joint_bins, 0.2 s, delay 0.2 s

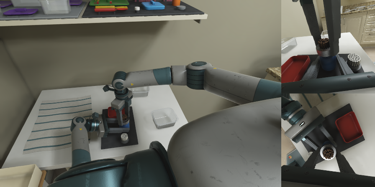R joints 75 -6 -95 65 -102 80 -155, 610 143 92, -1 0 -100, 74 -67 0, 58. L joints 21 13 1 71 -100 91 -88, 610 137 34, 8 -92 -37, -100 -9 0, 57. Torso joints 764. Camera 10 206 762, 75 -20 -63, -25 -97 1

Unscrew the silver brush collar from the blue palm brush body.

127 127 130 126 127 130 164 146 128 128 128 128 128 128 128 93 128
